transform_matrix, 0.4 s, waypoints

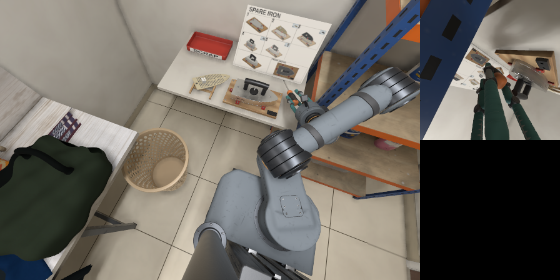R 653 -1 101, 83 36 -43, -49 10 -86, 38. Base. Camera -6 190 808, 37 14 -92, 36 -93 0
matrix: 0.266 -0.493 0.829 0.653 -0.928 0.102 0.359 -0.001 -0.262 -0.864 -0.430 0.101; gripper: 0.038
base: 0.000 0.000 0.000

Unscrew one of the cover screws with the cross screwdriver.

matrix: -0.030 -0.731 0.682 0.644 -0.865 0.361 0.348 0.016 -0.500 -0.580 -0.643 0.173; gripper: 0.024
